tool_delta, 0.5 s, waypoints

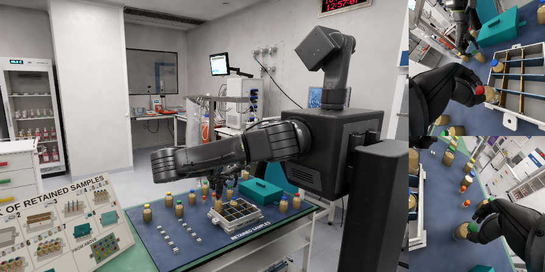R 141 528 1154, 0 100 0, -98 0 22, 29, tips 12 19 105, 20 60 105, 5 60 105, -8 34 56, -18 33 50. L 66 495 970, 0 100 -1, -21 -1 -98, 18, tips 12 -23 104, 20 -54 105, 5 -53 105, -9 -34 52, -18 -33 47. Base. Camera 1515, 0 22 98, 100 -1 0

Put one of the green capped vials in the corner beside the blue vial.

R500500502500500500499t500502500i500499500m500498500r500501500l499500499 L500499508500500500485t499496499i500503499m500503499r500499499l500500500 B500500500
